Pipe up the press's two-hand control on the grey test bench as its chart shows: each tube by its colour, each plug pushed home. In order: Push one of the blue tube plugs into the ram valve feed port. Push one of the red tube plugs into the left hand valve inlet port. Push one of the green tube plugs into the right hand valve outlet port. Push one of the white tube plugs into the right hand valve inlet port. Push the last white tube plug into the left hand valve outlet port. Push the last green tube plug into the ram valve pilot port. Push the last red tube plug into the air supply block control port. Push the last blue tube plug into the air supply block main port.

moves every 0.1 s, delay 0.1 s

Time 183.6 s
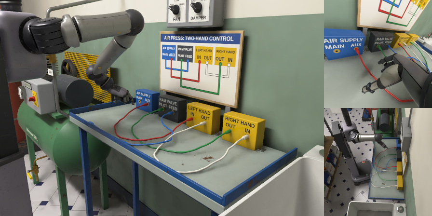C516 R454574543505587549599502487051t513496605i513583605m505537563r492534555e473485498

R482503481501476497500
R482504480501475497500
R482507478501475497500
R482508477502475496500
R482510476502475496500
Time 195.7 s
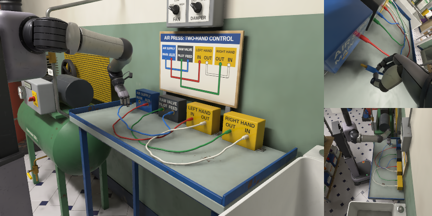C516 R455585571505597525544520412000t514529590i516545592m506538553r492536548e460511515

R510497510
R512497511
R511497511
R510497509
R508498507
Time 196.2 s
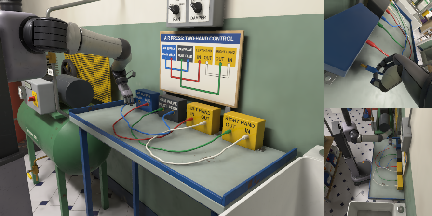C516 R459585575504597525544520412000t514529590i516545592m506538553r492536548e457511517

R506498506
R505499505
R505499505
R504499505
R504499504
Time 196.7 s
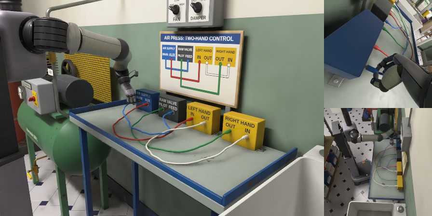C516 R462585577505597525544520412000t514529590i516545592m506538553r492536548e455511518

R502499503
hold
Rt502506498i500494497
Rt502507497i501493496r500500499
Rt502508497m500500499
Rt503509496i502492495
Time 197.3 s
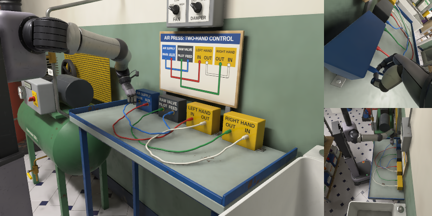C516 R462585578504597525544520412000t513529590i516545592m506538553r492536547e455512518

R501499501t503511494i501489493
R503500503t503513493i500488492
R506499506
R509500507i501487492
R511499507
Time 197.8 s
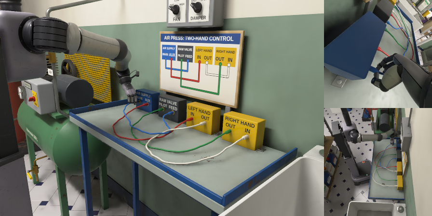C516 R463585578504597525544520412000t512531590i516545591m506538553r492536547e453512519

R512499507
R513498508
R511498509
R509498509
R508498508
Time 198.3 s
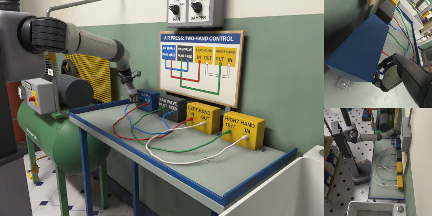C516 R465585580504597525544520412000t511531590i516546592m506538553r492536547e451513521

hold
hold
hold
R502498501
R497499497
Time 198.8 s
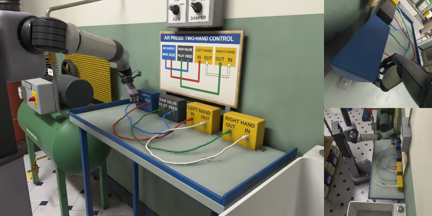C516 R465585580505597525544520412000t511532590i516547592m506538553r492536547e451513521

R496499496
R495499496
R496498496
R496498497t504510495i502488493
Rt503509496i502489494
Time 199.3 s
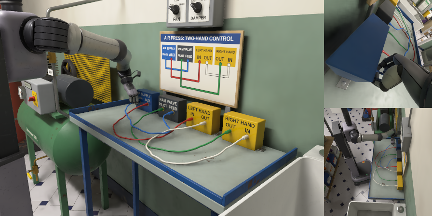C516 R465585579505597525544520412000t513531590i516545592m506538553r492536547e453512519

Rt503511495i502488493
Rt503513493i502487491
Ri503487491
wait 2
Rt503512494i502489492m500500501r500500501
Rt502505497i501497496m500499504r500499504
Rt502496501i499507499m500498508r500498507
Rt501493501i498510499m500500506r500500506
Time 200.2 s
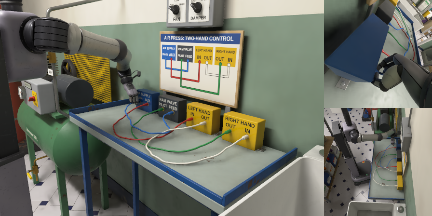C516 R464585579505597525544520412000t514529590i516547592m506537557r492535551e453512519

Rt500492501i498510499m500500505r500499504
Rt500495500i499506500m500500502r500499502
Rt500499499i500501500m500500502
Rr500500501
R498495498500500499500
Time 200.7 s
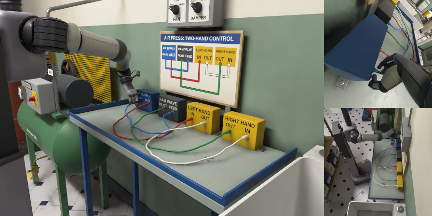C516 R464585579505597525544520412011t514523591i514556591m506537562r492534555e453512519

R495486496501500498500
R492479493501499494500e513490492
R488476490503498490500
R484476486504496485500t499491501i499509500
R482477483505495481500t499484503i498517504
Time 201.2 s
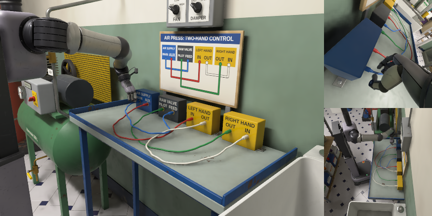C516 R462579577511596527546519413011t514523590i515556591m506537562r492534556e458508517

R477476478504493479500t499483509i498522512
R472471471503492479500t499482512i499522512e506471497
R468467465501490481500t500481509i500515507
R468464461499490485500i501508501
R471467462497491489500e489445505
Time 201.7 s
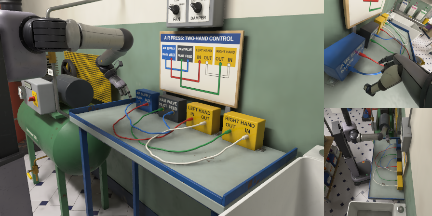C516 R453568567532588534559509420056t513494604i512588604m506537562r492534556e461498515

R475470466496493492500t499498500e484442506
R482478474496495494500t500499500e483452506
R490486483t500499500e490473502
hold
hold
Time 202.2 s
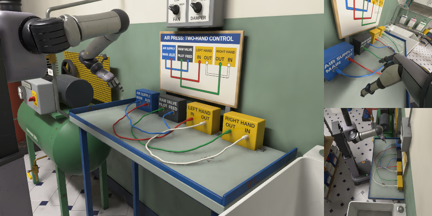C516 R445558556538586534567500425061t513489603i513589604m506537562r492534556e457482516

hold
hold
hold
hold
R498499500
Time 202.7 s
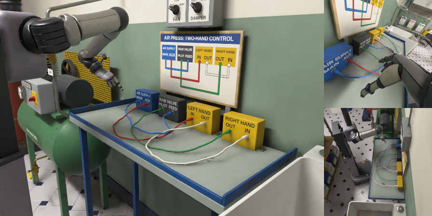C516 R445558556538586533566500425061t513489603i513589604m506537562r492534556e456482517

hold
hold
hold
hold
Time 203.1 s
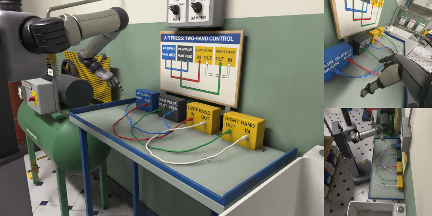C516 R445558556538586533566500425061t513489603i513589604m506537562r492534556e456482517

hold
hold
hold
hold
hold
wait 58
done
